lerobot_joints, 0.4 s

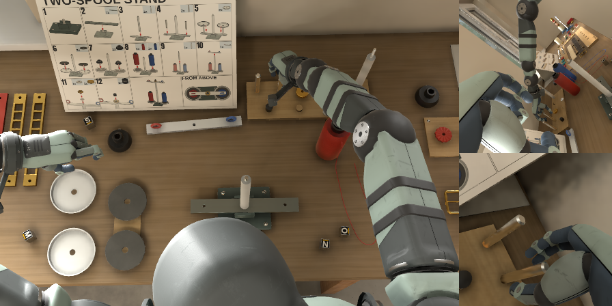R joints 83 1 24 42 6 -6 -33, 665 -95 827, 0 0 -100, 94 34 0, 33, tips 13 17 105, 20 62 105, 5 62 106, -8 34 56. L joints 147 43 -30 111 -54 -44 -93, 383 279 1073, 9 -41 -91, -19 89 -42, 28, tips 13 -11 90, 13 -67 91, 5 -36 62, -8 -34 55. Torso joints 827. Base. Camera 77 30 1935, 35 0 -94, -3 -100 -1
{"right_j1.pos": 82.9, "right_j2.pos": 0.7, "right_j3.pos": 24.3, "right_j4.pos": 42.3, "right_j5.pos": 5.7, "right_j6.pos": -6.4, "right_j7.pos": -33.3, "right_grip.pos": 40, "right_thumb_x.pos": 12.6, "right_thumb_y.pos": 16.6, "right_thumb_z.pos": 104.7, "right_index_x.pos": 20.0, "right_index_y.pos": 61.8, "right_index_z.pos": 105.4, "right_middle_x.pos": 5.3, "right_middle_y.pos": 61.8, "right_middle_z.pos": 105.5, "right_ring_x.pos": -8.2, "right_ring_y.pos": 33.7, "right_ring_z.pos": 56.0, "left_j1.pos": 146.9, "left_j2.pos": 43.2, "left_j3.pos": -30.5, "left_j4.pos": 110.8, "left_j5.pos": -54.3, "left_j6.pos": -44.5, "left_j7.pos": -92.9, "left_grip.pos": 34, "left_thumb_x.pos": 13.2, "left_thumb_y.pos": -11.4, "left_thumb_z.pos": 90.4, "left_index_x.pos": 13.0, "left_index_y.pos": -67.2, "left_index_z.pos": 91.3, "left_middle_x.pos": 5.5, "left_middle_y.pos": -36.1, "left_middle_z.pos": 62.0, "left_ring_x.pos": -8.4, "left_ring_y.pos": -33.7, "left_ring_z.pos": 55.2, "t1.pos": 827.4, "forward.pos": 0.0, "left.pos": 0.0, "turn_left.pos": 0.0}

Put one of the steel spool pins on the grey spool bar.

{"right_j1.pos": 82.9, "right_j2.pos": 0.8, "right_j3.pos": 24.5, "right_j4.pos": 42.2, "right_j5.pos": 5.7, "right_j6.pos": -6.4, "right_j7.pos": -33.2, "right_grip.pos": 26, "right_thumb_x.pos": 12.6, "right_thumb_y.pos": 22.6, "right_thumb_z.pos": 104.7, "right_index_x.pos": 20.0, "right_index_y.pos": 56.8, "right_index_z.pos": 105.4, "right_middle_x.pos": 5.3, "right_middle_y.pos": 55.8, "right_middle_z.pos": 105.5, "right_ring_x.pos": -8.2, "right_ring_y.pos": 33.0, "right_ring_z.pos": 55.5, "left_j1.pos": 146.9, "left_j2.pos": 43.2, "left_j3.pos": -30.4, "left_j4.pos": 110.8, "left_j5.pos": -54.3, "left_j6.pos": -44.5, "left_j7.pos": -92.9, "left_grip.pos": 34, "left_thumb_x.pos": 13.1, "left_thumb_y.pos": -11.4, "left_thumb_z.pos": 90.2, "left_index_x.pos": 12.8, "left_index_y.pos": -67.7, "left_index_z.pos": 91.3, "left_middle_x.pos": 5.5, "left_middle_y.pos": -36.6, "left_middle_z.pos": 61.8, "left_ring_x.pos": -8.4, "left_ring_y.pos": -33.6, "left_ring_z.pos": 54.4, "t1.pos": 827.4, "forward.pos": 0.0, "left.pos": 0.1, "turn_left.pos": 0.0}
